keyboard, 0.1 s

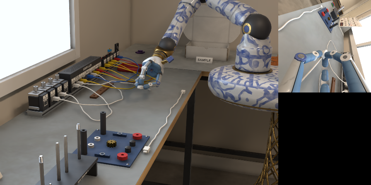R 19 446 1496, -41 42 -81, -87 -45 21, 11, tips 0 -15 145, 8 4 143, -13 9 146. Base. Camera 527, 1 31 95, 100 -2 0

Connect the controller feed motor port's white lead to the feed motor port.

> a6 r3 k1 e2 x11
